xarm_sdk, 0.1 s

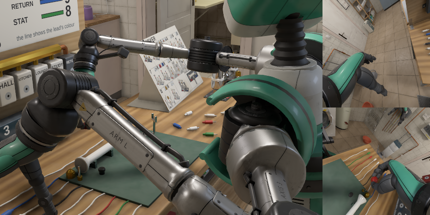R 540 32 194, -1 0 -100, -35 94 0, 15, tips 15 33 124, 24 62 125, 6 64 125, -10 43 56, -22 42 51. L 312 494 273, 1 0 -100, -88 -47 -1, 96, tips 15 12 123, 21 -106 124, 4 -106 125, -13 -107 122, -28 -104 102. Base. Camera -151 861 648, 46 -81 -36, -87 -49 0
right.set_servo_cartesian([539.8, 32.0, 193.5, -179.9, -0.4, -159.5])
right.set_gripper_position(130)
right.move_thumb(15.2, 32.9, 123.6)
right.move_index(23.9, 61.7, 125.0)
right.move_middle(6.4, 63.5, 125.0)
right.move_ring(-10.1, 43.2, 55.9)
right.move_little(-22.0, 41.6, 51.0)
left.set_servo_cartesian([312.0, 493.7, 273.4, -179.5, -0.3, -61.7])
left.set_gripper_position(850)
left.move_thumb(15.0, 12.0, 123.1)
left.move_index(21.1, -105.7, 124.2)
left.move_middle(4.0, -106.2, 125.3)
left.move_ring(-12.5, -106.9, 121.5)
left.move_little(-28.1, -104.4, 102.2)
base.move(0.0, 0.0, 0.0)

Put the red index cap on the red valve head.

right.set_servo_cartesian([539.9, 32.0, 193.3, -179.9, -0.4, -159.5])
right.set_gripper_position(0)
right.move_thumb(16.3, 41.6, 121.5)
right.move_index(22.5, 57.3, 123.7)
right.move_middle(6.2, 59.1, 123.4)
right.move_ring(-10.2, 43.4, 55.8)
right.move_little(-21.3, 40.8, 51.8)
left.set_servo_cartesian([311.9, 493.6, 273.4, -179.5, -0.3, -61.7])
base.move(0.0, -1.2, 0.0)
